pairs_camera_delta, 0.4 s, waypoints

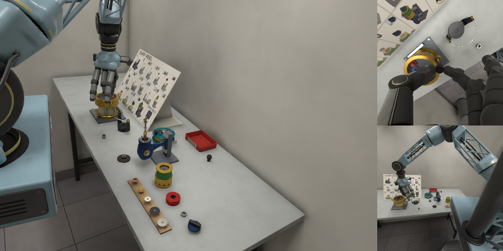R -348 -155 1166, -11 88 46, -14 44 -89, 14, tips 0 -21 176, 30 97 176, 0 17 177, -30 99 175. Camera 603, 11 -88 -47

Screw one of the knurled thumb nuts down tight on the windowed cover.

position x=+3 y=+0 z=+5 rotation rx=+0.4 ry=+0.0 rz=-0.1 grip=-14 thumb thumb_x=+0 thumb_y=+8 thumb_z=-2 index index_x=+0 index_y=-3 index_z=+1 middle middle_x=+0 middle_y=-13 middle_z=-5 ring ring_x=+0 ring_y=-2 ring_z=+0
